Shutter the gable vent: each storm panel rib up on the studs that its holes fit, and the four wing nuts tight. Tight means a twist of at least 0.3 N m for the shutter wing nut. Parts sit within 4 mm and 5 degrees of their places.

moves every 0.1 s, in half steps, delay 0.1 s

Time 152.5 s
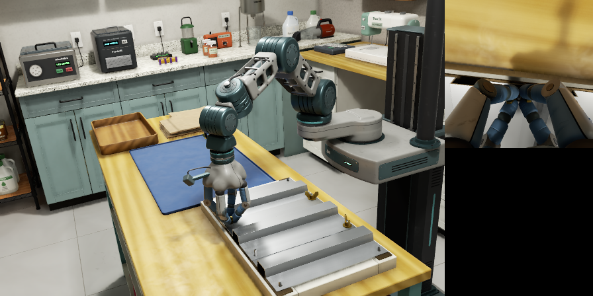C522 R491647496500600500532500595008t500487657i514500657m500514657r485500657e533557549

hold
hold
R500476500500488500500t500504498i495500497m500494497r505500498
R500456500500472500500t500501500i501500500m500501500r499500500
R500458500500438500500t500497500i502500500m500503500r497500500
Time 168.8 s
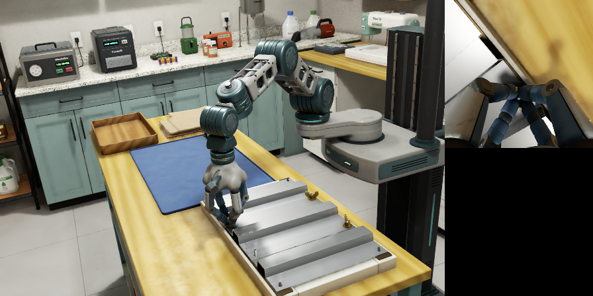C522 R491648496500600500459500591011t500485656i512500656m500515656r488500655e533559550

R500502500500564500500
R500502500500538500500
hold
R500502500500506500500
hold
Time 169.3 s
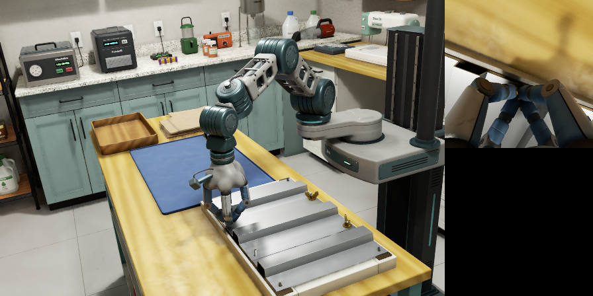C522 R491648496500600500502500600011t500485656i512500656m500515656r488500655e533558549

hold
R500496500500490500500t500505497i491500495m500491495r509500495
R500490500500476500500t500499500i499500500m500501500r499500500
R500490500500482500500t500498500i502500500m500502500r498500500
R500490500499494502500t500498500i502500500m500503500r498500500
Re499504507
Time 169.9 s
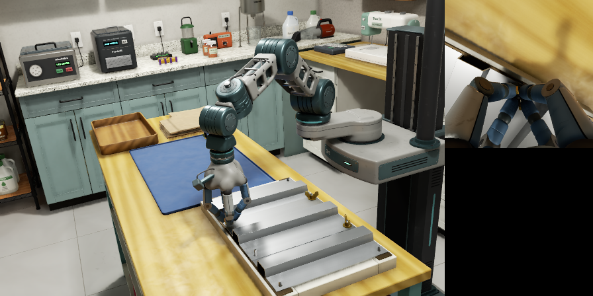C522 R491647496500600500490500599015t500483656i514500656m500517657r486500656e533558550

hold
hold
hold
hold
R500480500t500498500i502500500m500501500r499500500
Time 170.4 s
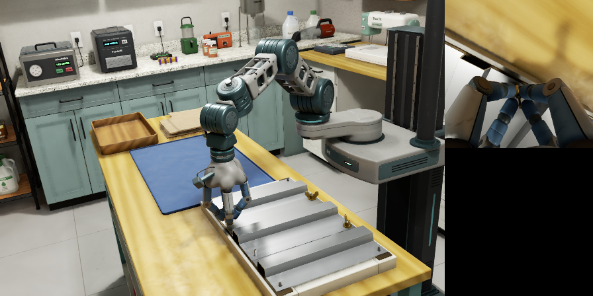C522 R491646496500600500490500599017t500482656i514500656m500518657r486500656e533558551

R499460507500498500500
R496452537500486500500i503500500r497500500
R493462573500474500500i504500501m500502501r495500501
R489476601500466497500t500499501i504500501r495500501
R487490612501464498500i504500501m500502501r496500501
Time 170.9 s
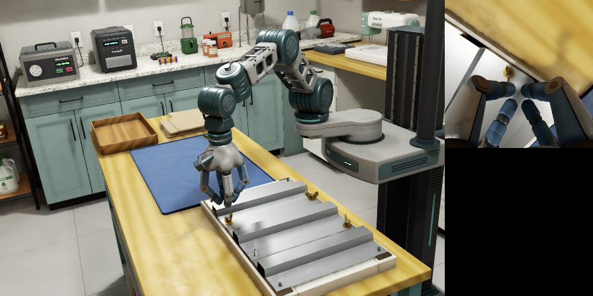C522 R490637506499600500477500597020t500480656i518500656m500519657r482500656e535553558

R488500615500462500500t500499501
R488500615500462500500
R488498615501462498500m500501500
R488500615501464498500
R488502615501464498500
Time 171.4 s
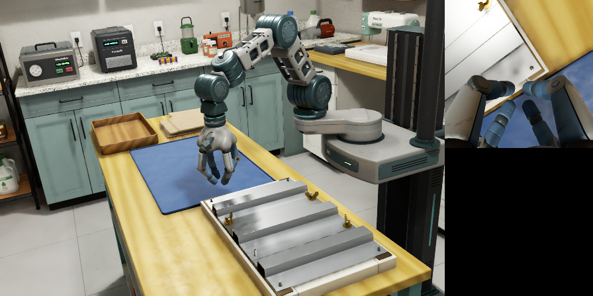C522 R487637536500600500446500584023t500479657i521500657m500521657r479500657e537545579

R486500617500462500500r499500500
R486500617500462500500e511492573
R488498615501462498500e512494571
R489500617501464498500
R488500615500464500500
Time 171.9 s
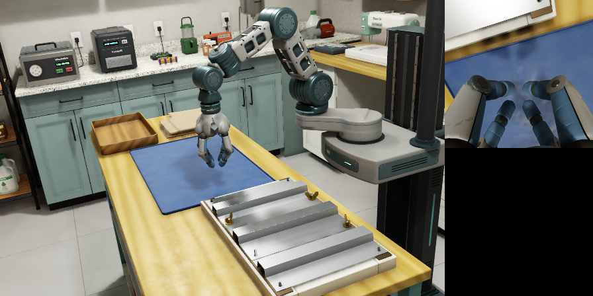C522 R484637567500600499421500561024t500479657i521500657m500521657r479500657e540542598

R488500615502462501500
R488500615502462501500
R488500615501462498500
R488500615501462498500
R488500615500462500500
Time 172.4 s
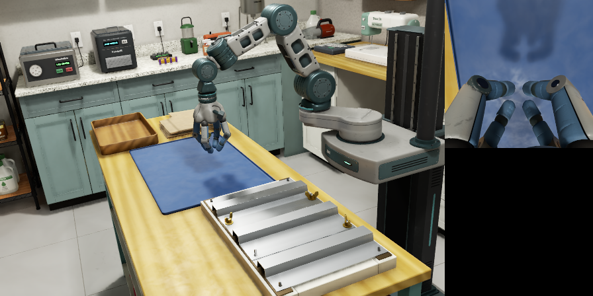C522 R480637597500600500405500531024t500479657i521500657m500521657r478500657e543541613

R488500615502464501500
R488500615502464501500
R486500614500462500500e499514553
R486498617500462500500e495518555
R488500615503462500500e494518549
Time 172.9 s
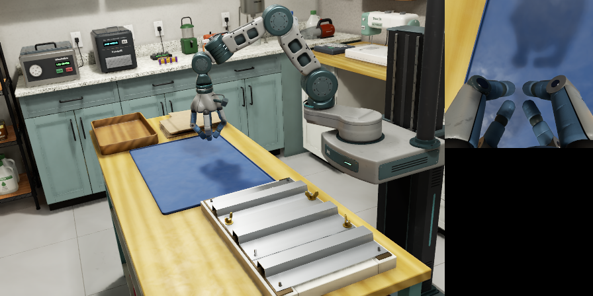C522 R477637628500600499400500498024t500479657i521500657m500521657r478500657e543542627

R489500614502462501500
R489500614500462500500
R486500617500464500500
R486504614502464501500
R489510611502462501500
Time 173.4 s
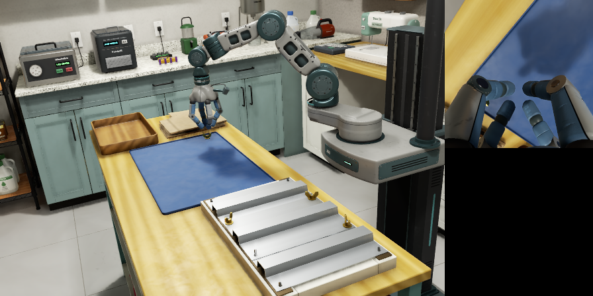C522 R474637658500600499406500465024t500479657i521500657m500521657r478500657e540548640

R489520604502462501500
R491536579502462501500
R493548551502464501500
R497544523502470501500
R499532507502480501500
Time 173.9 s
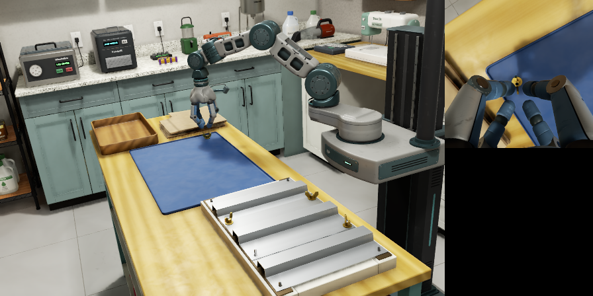C522 R472645679500600499423500436024t500479657i521500657m500521657r478500657e535557652

R500516500502490501500
hold
hold
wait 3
R500500497
hold
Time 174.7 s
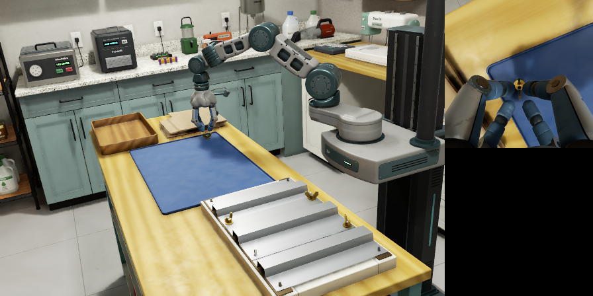C522 R471648679500600500428500431024t500479657i521500657m500521657r478500657e534559653

hold
hold
R500512500
R500526500t500503499i495500498m500495498r504500499
R500532500t500502500i498500500m500498500r502500500
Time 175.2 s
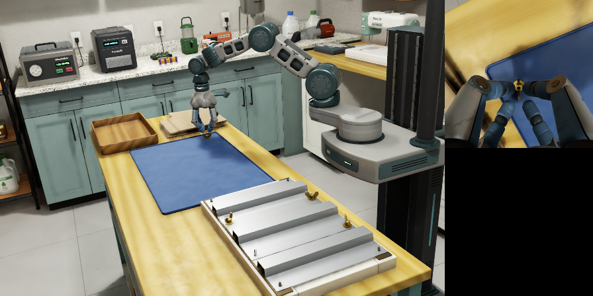C522 R471650679500600500428500431023t500479657i521500657m500521657r478500657e534559653

R500530500t500503499i496500499m500496499r503500499
R500526500t500503501i498500501m500497501r502500501
R500520500t500504501i497500501m500496501r503500501
R500510500t500504501i497500501r503500501
Rt500505500i496500500m500495500r504500500
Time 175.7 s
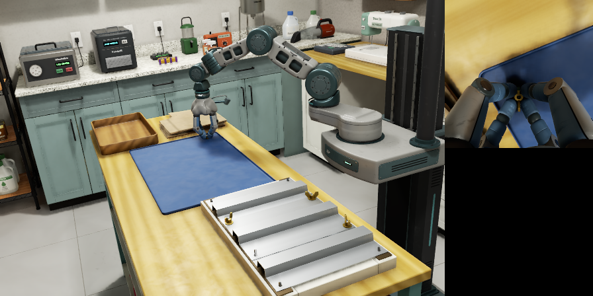C522 R471656679500600500428500431013t500484658i517500657m500516658r482500657e532562653

Rt500506500i495500500m500494500r505500500
Rt500501499i499500500m500499499r505500500
Rt500503498i497500498m500496498r502500499
Rt500506496i492500496m500491495r506500496
Rt500509495i488500493m500486493r510500493
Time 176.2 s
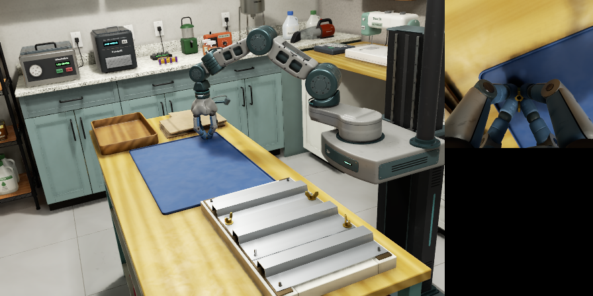C522 R471656679500600500428500431010t500486658i515500658m500515658r485500658e532562653

Rt500510495i487500493m500486492r512500493
Rt500509496r511500494
R500490500e503502502
R500470500m500487493e510494500
R501442496500492500500e515482494
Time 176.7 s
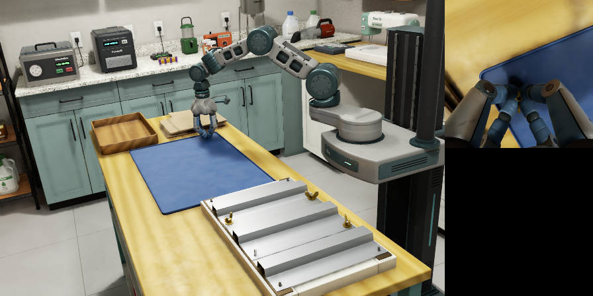C522 R471655679500600500428500431008t500487658i513500657m500514657r486500657e533562653

R502416488500482500500
R505410468500474500500
R510426436500470497500
R514454409500470497500
R516480393500472500500
